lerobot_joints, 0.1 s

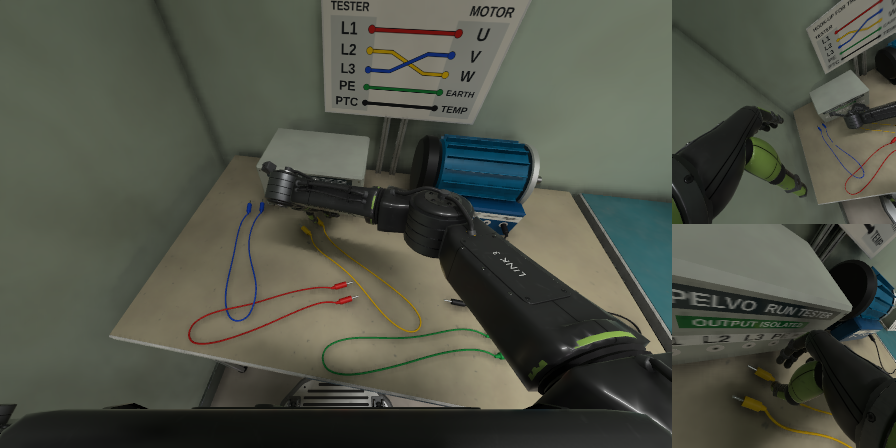R joints 72 -7 -90 61 38 -99 120, 550 42 50, 7 3 -100, 64 -77 2, 28, tips 15 24 124, 23 67 126, 6 68 126, -10 40 66, -21 39 59. L joints 7 141 42 83 132 -93 27, 327 277 627, 0 0 -100, -100 0 0, 96, tips 15 12 123, 21 -106 124, 4 -106 125, -13 -107 122, -28 -104 102. Torso joints 473. Base. Head 0 52. Camera 98 3 585, 62 0 -79, 0 -100 0
{"right_j1.pos": 71.9, "right_j2.pos": -7.4, "right_j3.pos": -90.4, "right_j4.pos": 61.0, "right_j5.pos": 38.2, "right_j6.pos": -99.3, "right_j7.pos": 120.5, "right_grip.pos": 29, "right_thumb_x.pos": 15.1, "right_thumb_y.pos": 24.4, "right_thumb_z.pos": 124.4, "right_index_x.pos": 23.4, "right_index_y.pos": 66.7, "right_index_z.pos": 125.9, "right_middle_x.pos": 6.1, "right_middle_y.pos": 68.0, "right_middle_z.pos": 125.6, "right_ring_x.pos": -9.8, "right_ring_y.pos": 40.2, "right_ring_z.pos": 65.9, "right_little_x.pos": -21.3, "right_little_y.pos": 38.9, "right_little_z.pos": 59.5, "left_j1.pos": 6.7, "left_j2.pos": 141.5, "left_j3.pos": 41.8, "left_j4.pos": 83.4, "left_j5.pos": 132.4, "left_j6.pos": -93.4, "left_j7.pos": 26.7, "left_grip.pos": 100, "left_thumb_x.pos": 15.0, "left_thumb_y.pos": 12.0, "left_thumb_z.pos": 123.1, "left_index_x.pos": 21.1, "left_index_y.pos": -105.6, "left_index_z.pos": 124.2, "left_middle_x.pos": 4.0, "left_middle_y.pos": -106.2, "left_middle_z.pos": 125.3, "left_ring_x.pos": -12.6, "left_ring_y.pos": -106.9, "left_ring_z.pos": 121.5, "left_little_x.pos": -28.1, "left_little_y.pos": -104.4, "left_little_z.pos": 102.2, "t1.pos": 472.6, "forward.pos": 0.0, "left.pos": 0.0, "turn_left.pos": 0.0, "pan.pos": 0.0, "tilt.pos": 51.6}

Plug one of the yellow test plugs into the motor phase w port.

{"right_j1.pos": 71.9, "right_j2.pos": -7.4, "right_j3.pos": -90.4, "right_j4.pos": 61.0, "right_j5.pos": 38.2, "right_j6.pos": -99.3, "right_j7.pos": 120.5, "right_grip.pos": 24, "right_thumb_x.pos": 15.1, "right_thumb_y.pos": 26.0, "right_thumb_z.pos": 123.5, "right_index_x.pos": 23.4, "right_index_y.pos": 63.8, "right_index_z.pos": 124.9, "right_middle_x.pos": 6.1, "right_middle_y.pos": 66.1, "right_middle_z.pos": 124.7, "right_ring_x.pos": -9.8, "right_ring_y.pos": 40.3, "right_ring_z.pos": 65.9, "right_little_x.pos": -21.1, "right_little_y.pos": 38.8, "right_little_z.pos": 59.5, "left_j1.pos": 6.7, "left_j2.pos": 141.5, "left_j3.pos": 41.8, "left_j4.pos": 83.4, "left_j5.pos": 132.4, "left_j6.pos": -93.4, "left_j7.pos": 26.7, "left_grip.pos": 100, "left_thumb_x.pos": 15.0, "left_thumb_y.pos": 12.0, "left_thumb_z.pos": 123.1, "left_index_x.pos": 21.1, "left_index_y.pos": -105.6, "left_index_z.pos": 124.2, "left_middle_x.pos": 4.0, "left_middle_y.pos": -106.2, "left_middle_z.pos": 125.3, "left_ring_x.pos": -12.6, "left_ring_y.pos": -106.9, "left_ring_z.pos": 121.5, "left_little_x.pos": -28.2, "left_little_y.pos": -104.4, "left_little_z.pos": 102.2, "t1.pos": 472.6, "forward.pos": 0.0, "left.pos": -0.1, "turn_left.pos": 0.0, "pan.pos": 0.1, "tilt.pos": 51.6}
